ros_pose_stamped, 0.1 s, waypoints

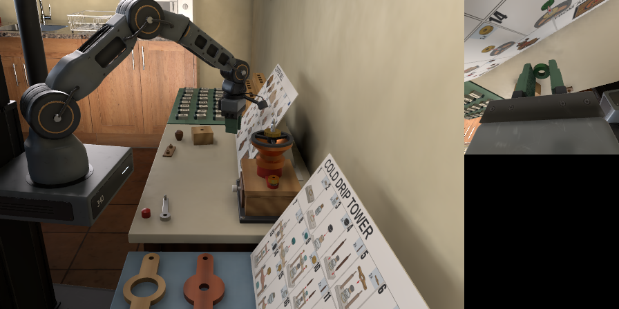R 460 364 101, 1 1 -100, -20 -98 -1, 27. Base. Camera 574 -840 547, -9 91 -41, 99 11 3
pose: {position: {x: 0.4605, y: 0.3643, z: 0.1009}, orientation: {x: -0.995, y: 0.103, z: -0.002, w: 0.005}}
gripper: {position: 0.0269}
base: {forward: 0.0000, left: 0.0000, turn_left: 0.000}

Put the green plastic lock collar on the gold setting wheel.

pose: {position: {x: 0.4767, y: 0.3375, z: 0.1239}, orientation: {x: -0.994, y: 0.107, z: -0.002, w: 0.000}}
gripper: {position: 0.0000}
base: {forward: 0.0001, left: 0.0000, turn_left: -0.001}
